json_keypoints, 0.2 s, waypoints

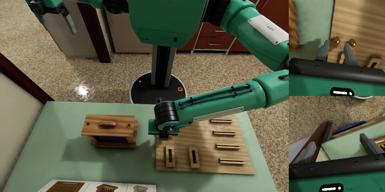R 345 -388 336, 0 0 -100, 0 100 0, 110. L 582 97 56, -1 0 -100, -21 98 0, 36. Base. Camera 768 82 656, -51 -15 -85, -25 97 -2
{"right": {"points": [345.1, -387.8, 456.1, 344.8, -452.7, 336.0, 344.8, -322.7, 336.1]}, "left": {"points": [583.0, 97.2, 175.8, 575.8, 124.6, 55.9, 587.5, 69.6, 55.8]}, "base": [0.0, 0.0, 0.000]}

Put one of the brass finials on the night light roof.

{"right": {"points": [345.2, -387.6, 456.0, 345.0, -452.5, 336.0, 345.0, -322.5, 336.1]}, "left": {"points": [583.0, 97.1, 153.5, 576.0, 124.6, 33.5, 587.6, 69.5, 33.5]}, "base": [0.0, 0.1, 0.000]}
